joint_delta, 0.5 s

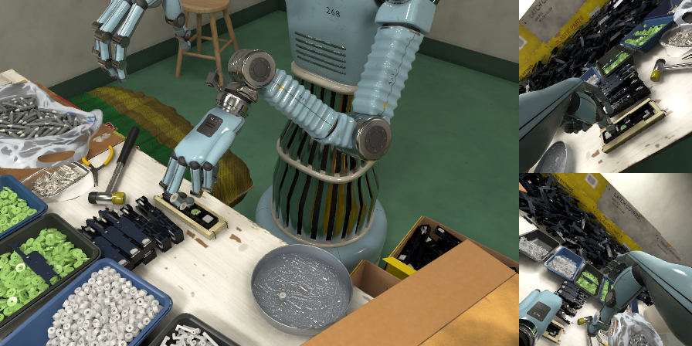R joints 103 45 -55 104 55 -98 74, 612 7 319, 0 0 -100, 100 0 0, 108, tips 16 23 126, 25 155 127, 7 155 127, -11 156 122, -28 156 103. L joints 43 14 -17 111 1 -95 31, 614 70 73, -5 1 -100, -100 -2 5, 22, tips 16 -70 128, 26 -109 127, 7 -109 127, -9 -63 71, -21 -60 63. Torso joints 260. Camera 998 556 626, -58 -49 -64, -65 76 1

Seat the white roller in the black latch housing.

L509499526493430446560489t500493498i499507499m500507499r500500499l501500498
